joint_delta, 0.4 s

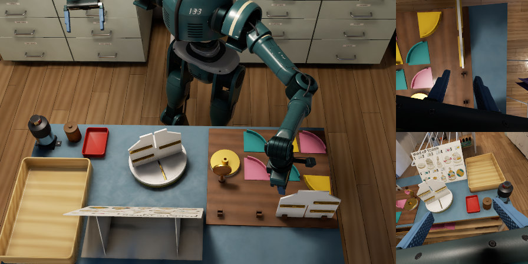R joints 79 106 -51 140 -67 49 3, 358 -260 406, 66 51 -56, 60 -80 -2, 110. L joints 70 69 -52 65 -116 107 93, 440 612 244, -8 17 -98, 97 25 -4, 44. Torso joints 487. Base. Camera 1139 787 1527, -46 -33 -82, -56 83 -2

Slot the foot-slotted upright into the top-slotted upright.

L497535498431458477542500 B500500500
